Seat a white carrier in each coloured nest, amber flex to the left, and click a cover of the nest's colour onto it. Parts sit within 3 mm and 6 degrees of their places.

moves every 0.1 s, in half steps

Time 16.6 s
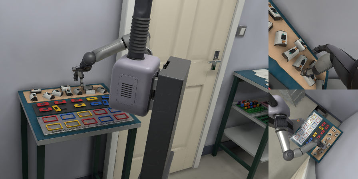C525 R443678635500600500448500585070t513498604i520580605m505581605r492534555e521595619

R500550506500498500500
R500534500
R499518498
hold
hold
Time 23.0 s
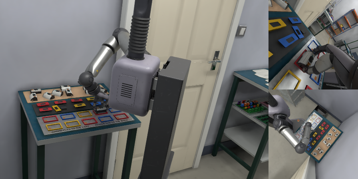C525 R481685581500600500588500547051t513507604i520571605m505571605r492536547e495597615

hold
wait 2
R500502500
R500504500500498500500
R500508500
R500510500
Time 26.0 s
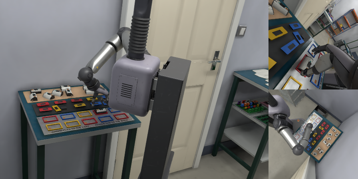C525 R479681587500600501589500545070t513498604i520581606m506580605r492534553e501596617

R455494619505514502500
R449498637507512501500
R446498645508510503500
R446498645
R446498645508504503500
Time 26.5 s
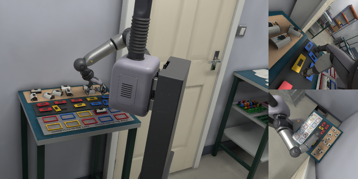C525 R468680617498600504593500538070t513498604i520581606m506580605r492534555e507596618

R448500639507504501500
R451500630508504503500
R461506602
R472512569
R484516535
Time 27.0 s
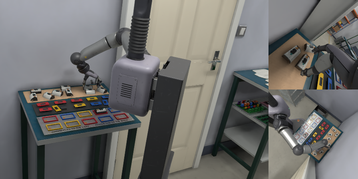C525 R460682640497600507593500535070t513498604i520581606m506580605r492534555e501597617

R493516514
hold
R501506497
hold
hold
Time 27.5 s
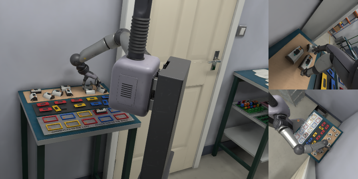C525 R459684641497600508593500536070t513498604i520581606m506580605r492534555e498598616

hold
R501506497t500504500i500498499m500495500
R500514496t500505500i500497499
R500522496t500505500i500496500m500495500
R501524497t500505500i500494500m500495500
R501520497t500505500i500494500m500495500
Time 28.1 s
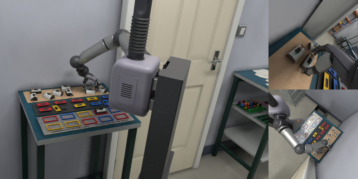C525 R459687641497600508593500536060t513503605i520576605m506575605r492534555e497599616

R501512497t500505500i500495500m500495500
Rt500505500i500495500m500495500
Rt500499500i500494500m499500500
Rt500505500i500497500m500498500
Rt500512499i500496500m500495499r500500498
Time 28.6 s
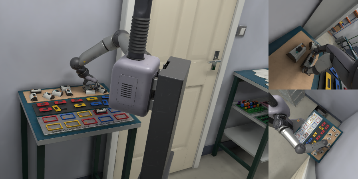C525 R459689641497600508593500536054t513504604i520570605m505571605r492534555e496600616

Rt501519499i499494500m500492499
Rm500493499r500500497
Rt501518499i499491500m500491499
Rr500500498
Rr500500498
hold
R499492498r500500498
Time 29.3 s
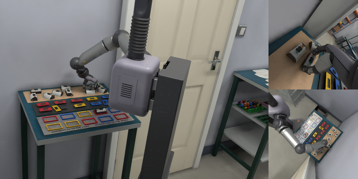C525 R459689641497600508593500536051t513507605i520571606m506571605r492534551e496600616

R499484498
R501470497502498499500r500500498
R501460493502494499500
R496456480500478500500
R493460462500458500500r500501498
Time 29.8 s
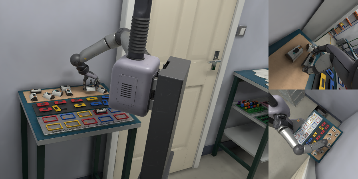C525 R459682639497600508591500542051t513507605i520571606m506571605r492534549e499597616

R488472444500436500500e540484508
R487482430500420500500
R486492422500412500500
R485496420500408500500r500501500
R485498420500408500500
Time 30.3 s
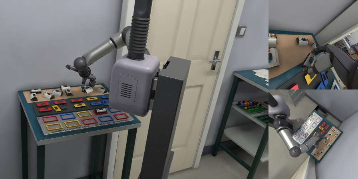C525 R456679624493600505551500586051t513507605i520571606m506571605r492535547e507594618

R485500420500408500500
R485500420500408500500
R482498419500408500500e533506506
R482498419498408501500
R483498421498408501500
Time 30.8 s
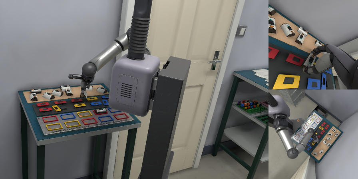C525 R452679607492600499485500599051t513507605i520571606m506571605r492536547e512595619

R483500421498408501500
R483498421500408500500
R483498421500408500500
R483498421501408502500
R483500421498408501500e517500500
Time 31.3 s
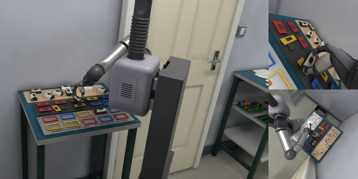C525 R449679591494600494426500567051t513507605i520571606m506571605r492536547e518595619

R482500419498406501500
R482498419500406500500
R482498419500408500500
R483498421500408500500
R483500421498408501500
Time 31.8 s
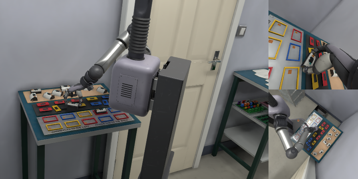C525 R446679574500600492400500504051t513507605i520571606m506571605r492536547e513589617

R484502422498410501500
R484504427498418501500
R487512441500434500500
R492520458500454500500
R497524475500474500500
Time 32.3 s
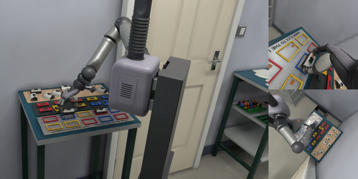C525 R443682561504600493411500455051t513507605i520571606m506571605r492536547e497583612

R498520490
R500512496
hold
hold
hold
hold
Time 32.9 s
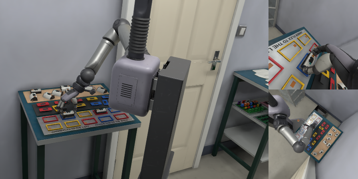C525 R443684561504600493412500452051t513507605i520571606m506571605r492536547e495585612

R502508499500502500500
R503516501
R503518501
R500514500
R499508498
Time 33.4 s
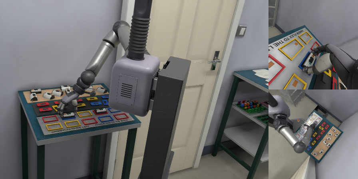C525 R443687561504600492412500453051t513507605i520571606m506571605r492536547e495588613

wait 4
Rt501509500i500496500m499496500
R500498500t500499500i500500501m500499500
Rt500498500i500502500m500501500
R499498498t500497500i500503500m500503500
R499490498t500497500i500504500m500504500
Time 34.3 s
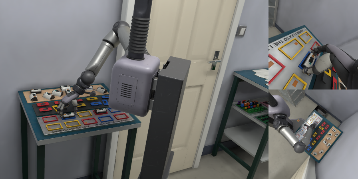C525 R443687561504600492412500453056t513504605i520573606m505573606r492536547e495588613

R499480498t500493500i500508500m500509500r500499502
R498470501500502500500t500494500m500507500r500499504
R494464507500506500500t500496500r500498505
R481468527500518500500r500499505e519474499
R461476552503532501500r500499504
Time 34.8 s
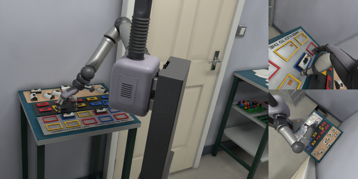C525 R441681564503600492409500458070t513498605i520580606m505580606r492534553e496583612

R440488582504548500500r500500503
R426496601506560500500
R418498613506568500500r500500501
R415500616507570501500
R414498619507572501500e465506488
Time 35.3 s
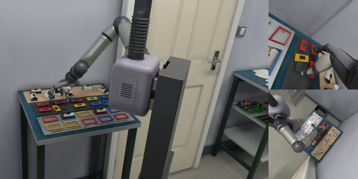C525 R425680586500600495400500502070t513498605i520580606m505580606r492534555e495582611

R416498618507570501500e451506481
R416498613506568500500e439502471
R421500605506564498500e431502463
R436506582506552498500
R456512556504536500500
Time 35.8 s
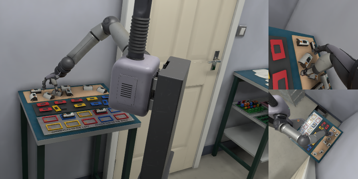C525 R408681609500600499412501547070t513498605i520580606m505580606r492534555e482582605

R478516530504520500500
R493516514
hold
R501504497
hold
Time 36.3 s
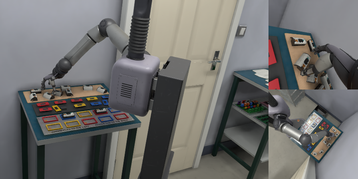C525 R407684612500600500415500552070t513498605i520580606m505580606r492534555e479585603

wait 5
R501496497
hold
hold
hold
R503508497500498500500t500503500i500498500m500496500
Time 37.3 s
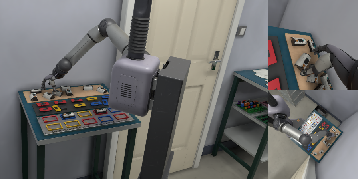C525 R407683611500600500415500552070t513498605i520580606m505580606r492534555e479585603

R503518497t500504500
R503526497m500496500
R502526499t500503500i500498500m500495500
R502522499t500503500m500495500
R501512497t500503500m500495500
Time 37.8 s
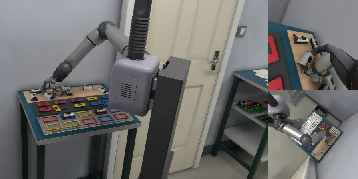C525 R407688611500600500414500551060t513503605i520577606m505574606r492534555e478589604

Rt500503500i500498500m500495500
R501500497t500503500m500495500
Rt499499500m500499500
Ri500498500
hold
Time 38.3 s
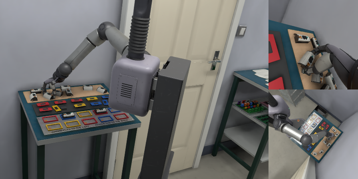C525 R407689611500600500414500551057t513503605i520575606m505571606r492534555e478590604

Rt500499500
Ri500498500
Rt500499500
Rt500499500
Ri500498500
Rt500499500
Rt500499500i500498500
Ri500498500
R501496497t500499500
R501490497t500499500i500497500
R501480497
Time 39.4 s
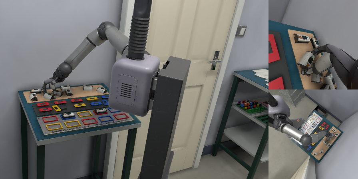C525 R407689611500600500414500551057t512500605i520569606m505571606r492534555e478589604

R500468496500502500500t500499500i500496500
R503460490500506500500t500499500i500495500
R507456475500520500500
R513458458500538500500i500498500
R518468437500560500500t501507501i500497499m500497499
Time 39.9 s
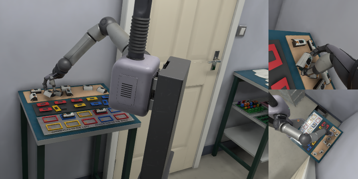C525 R408681607500600500422500563057t512499605i520565606m505570606r492534555e479583603

R523482422500578500500t501514501i500494499m500494499r500500498
R524492410500586500500t501518500i499492498m500492498
R527496407501590497500t501515500r500500497
R529498406501590497500t501515500i499490498e441516444
R529498406501590497500t501514500r500500498
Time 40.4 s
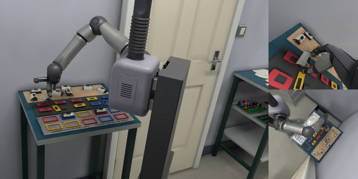C525 R414679589500600500475500597050t512503605i520566605m505565604r492534552e468582592

R529500406500590500500t501514500i499488498m500497500r500500498
R527498407500590500500r500500498
R527498407500590500500
R527498407500590500500r500500498
R527500407499590498500
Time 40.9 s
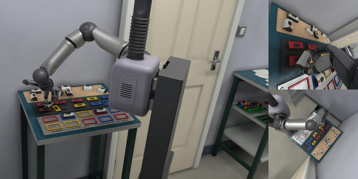C525 R419679569500600500540500592050t512503605i520566605m505565605r492534549e458588581

R528500409499590498500
R525502412499588498500t502514500r500501498
R526506419500582500500
R520516436500564500500
R514524455500544500500
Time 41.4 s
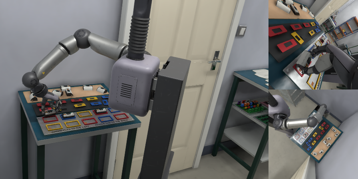C525 R424681552500600500584500554050t512503605i520566605m505565605r492535547e454595574

R507528475500524500500r500501500
R504524488
hold
hold
R499504498
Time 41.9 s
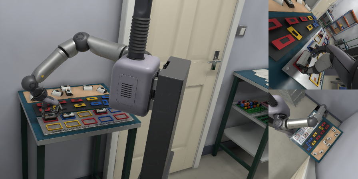C525 R425684550500600500588500547050t512503605i520566605m505565605r492536547e453598573

hold
hold
R498502501488500487500
R498502501477502475500
R497504503469504465500
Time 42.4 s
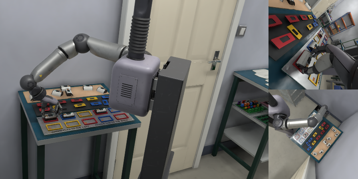C525 R425685550508599492588496547050t512503605i520566605m505565605r492536547e453600573

R497504503469504465500
R499502503477502475500
R502502499
R504506499
R502508499
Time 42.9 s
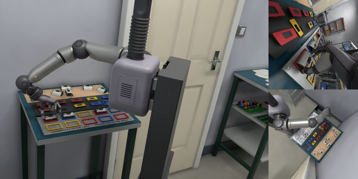C525 R425685550522595480588490546050t512503605i520566605m505565605r492536547e453607573

R502508499
R501508497502500499500
hold
hold
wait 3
R501504497500496500500t502507500i499494499m500499500
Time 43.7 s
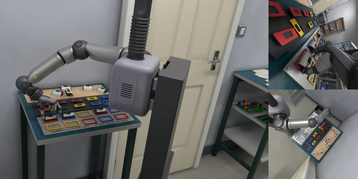C525 R425686551522595480588490546050t512503605i520566605m505565604r492536547e452608573

R501504497501494502500t500501500i500499500m500499500
Rt500499500i500502500m500502500
R501502497t500497500i500503500m500503500
R501494497t500496500i500504500m500505500
R502484499501500502500t500493500i500511500m500513501r500499502
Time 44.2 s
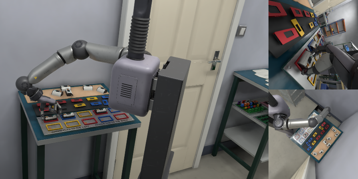C525 R425686550522596481587490548056t512500605i521570605m505567604r492536547e452607572

R503480497512500513500t500495500i500511500m500514501r500499504
R505482496522502523500t501499500m500510501r500499504
R507482495530500533500t501503500i499503500r500499505
R504480499531498535500r500499504
R491476514521486526500r500500503
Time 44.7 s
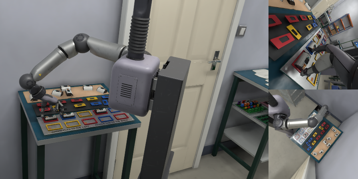C525 R425683551506600495588497547070t512498605i520581605m505580605r492534553e453599574

R476478536512470513500r500500502
R456486563503448503500
R441492584500428500500
R432498598500416500500
R428498604501412502500
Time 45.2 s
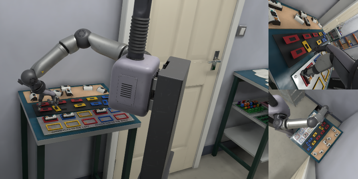C525 R416680564500600500564500577070t513498605i520581606m505580605r492534555e454594575

R428498604501412502500
R428498604501412502500
R428498604500410500500
R428498604500410500500
R430498604501412502500
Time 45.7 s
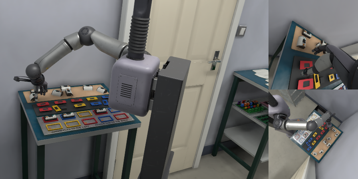C525 R400680586501600500504500600070t513498605i520581606m505580605r492534555e458593583

R434500598501418502500
R447504577501432502500
R462512556501452502500
R480516530501472502500
R490518513
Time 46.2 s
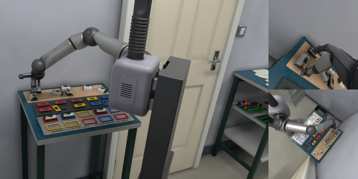C525 R389682603500600500459500591070t513498605i520581606m505580605r492534555e462596589

R498512501
hold
hold
hold
hold
R502506495t500504500i500496500m500495500
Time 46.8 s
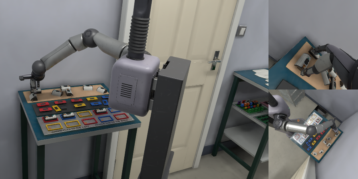C525 R389684603500600500458500591070t513498605i520580606m505580605r492534555e462597589

R504516494
R504524494i500496500
R505526496500498500500t500503500i500496500m500495500
R503520497t500503500i500496500m501495500
R502514499t500503500i500496500m501495500
